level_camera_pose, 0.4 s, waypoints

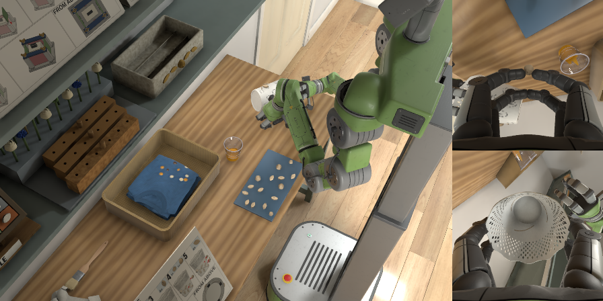R 273 1446 1433, -89 -14 -43, 42 -59 -69, 112, tips 18 -65 147, 18 64 147, -18 64 147, -18 -62 147. L 208 1428 1273, -14 94 30, -86 3 -51, 8, tips 18 13 131, 18 -11 132, -18 -6 130, -18 6 130. Base. Camera 1606, 2 78 62, 100 -3 0
R568861608411486457542441431112t500500500i500500500m500500500r500500500 L552857568486594530414503449008t500500500i500500500m500500500r500500500 B500500500

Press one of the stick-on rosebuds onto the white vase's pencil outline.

R568861608411486457542441431097t499530503i501457501m501461501r501536501 L547838587486594530411501454000t500492495i500514492m500509494r500491494
